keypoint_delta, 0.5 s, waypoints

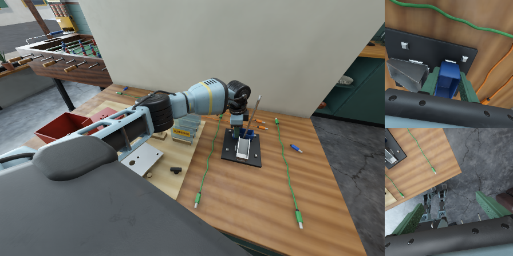R 393 116 19, -1 100 0, 85 1 -53, 110. L 209 477 450, 20 98 -6, 27 0 96, 39. Base. Head 32 45. Camera 522, 0 71 71, 100 0 0

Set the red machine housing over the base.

R501500501499500499500501500 L501494500503500517494500484 B500500501 E499498
